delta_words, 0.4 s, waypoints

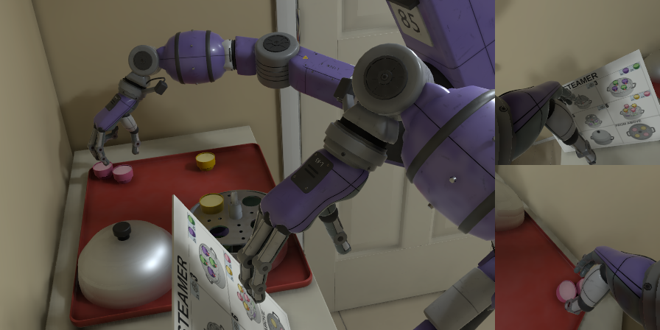R -337 618 1119, 0 100 0, -88 0 -48, 57, tips 15 11 125, 24 82 125, 6 83 125, -10 40 66. L 26 419 485, 0 100 0, 92 0 40, 96, tips 15 12 123, 21 -106 124, 4 -106 125, -13 -107 122. Base. Camera 693, -4 51 86, 100 7 0

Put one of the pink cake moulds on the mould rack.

R left 1 down 29 near 1 tipaway 0 close 4t500503500i500498500m500498500r500500500 L right 1i500499499 B500500500
